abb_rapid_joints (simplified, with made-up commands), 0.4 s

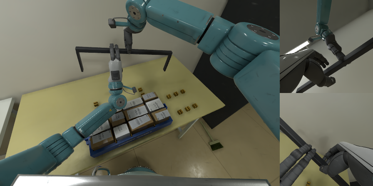R joints 96 1 -80 61 62 -70 51, 612 61 321, -3 10 -99, 98 22 0, 15, tips 15 31 124, 22 61 125, 4 61 127. L joints 30 13 -46 83 -116 -62 116, 587 118 318, 97 17 16, 15 6 -99, 44, tips 15 -17 125, 21 -76 126, 4 -77 126. Torso joints 361. Base. Head 1 52. Camera 126 1 611, 62 1 -79, 2 -100 0
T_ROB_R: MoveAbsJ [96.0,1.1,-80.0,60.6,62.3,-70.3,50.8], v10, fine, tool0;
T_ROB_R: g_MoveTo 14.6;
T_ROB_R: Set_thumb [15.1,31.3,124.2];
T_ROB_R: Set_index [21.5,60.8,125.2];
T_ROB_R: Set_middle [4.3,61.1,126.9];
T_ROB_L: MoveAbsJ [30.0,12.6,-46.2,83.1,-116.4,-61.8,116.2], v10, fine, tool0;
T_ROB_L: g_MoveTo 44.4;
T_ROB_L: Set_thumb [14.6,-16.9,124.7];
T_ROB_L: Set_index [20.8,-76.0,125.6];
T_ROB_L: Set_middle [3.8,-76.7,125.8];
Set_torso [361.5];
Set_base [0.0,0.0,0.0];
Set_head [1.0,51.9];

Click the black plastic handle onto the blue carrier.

T_ROB_R: MoveAbsJ [96.1,1.1,-79.9,60.8,62.3,-70.4,50.9], v10, fine, tool0;
T_ROB_R: g_MoveTo 0.4;
T_ROB_R: Set_thumb [17.0,51.1,117.6];
T_ROB_R: Set_index [20.7,49.5,121.1];
T_ROB_R: Set_middle [4.6,52.7,123.8];
T_ROB_L: MoveAbsJ [23.7,11.6,-42.1,90.0,-120.2,-57.7,114.4], v80, fine, tool0;
T_ROB_L: g_MoveTo 44.5;
T_ROB_L: Set_thumb [14.8,-17.0,124.8];
T_ROB_L: Set_index [20.7,-76.3,125.7];
T_ROB_L: Set_middle [3.9,-77.4,125.7];
Set_base [0.1,-0.2,0.0];
Set_head [0.8,52.0];
